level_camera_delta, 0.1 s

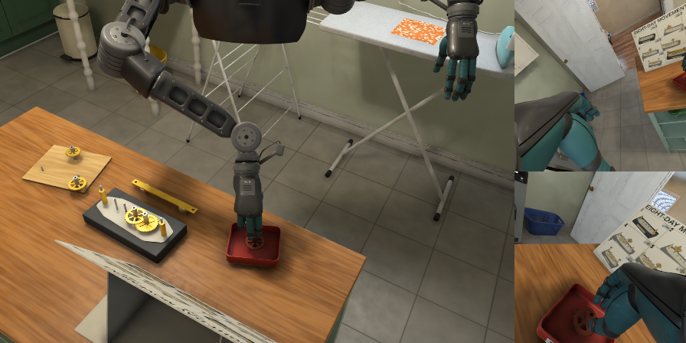R 21 830 693, 5 100 -5, 1 -5 -100, 22, tips 15 28 125, 23 66 126, 7 66 125, -10 40 66. L 452 528 895, 0 100 0, 3 0 100, 96, tips 15 12 123, 21 -106 124, 4 -106 125, -13 -107 122. Base. Camera 906, 2 68 73, 100 -3 0

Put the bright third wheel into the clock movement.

R481466507500503501502t500499500i500501500m500500500r500500500 L500500500 B500500500
